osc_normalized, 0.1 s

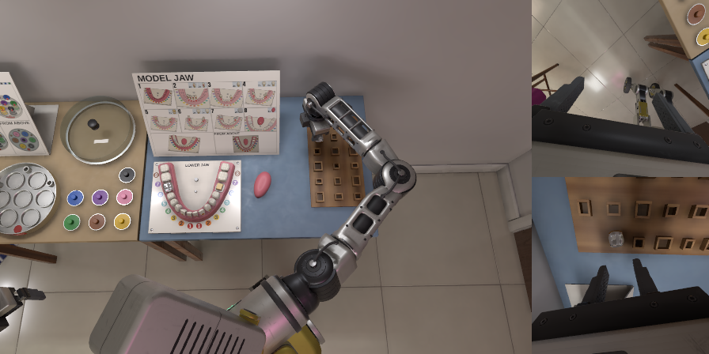R 396 -527 96, 0 0 -100, -93 37 0, 40. L 413 375 259, 0 0 -100, 0 -100 0, 110. Base. Camera 60 -99 1207, 26 -19 -95, -61 -79 -1

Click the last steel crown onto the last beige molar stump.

[-0.015, -0.050, -0.080, 0.005, -0.001, -0.045, 0.27, 0.000, 0.000, 0.000, 0.000, 0.000, 0.000, -1.00, 0.000, 0.000, 0.000]
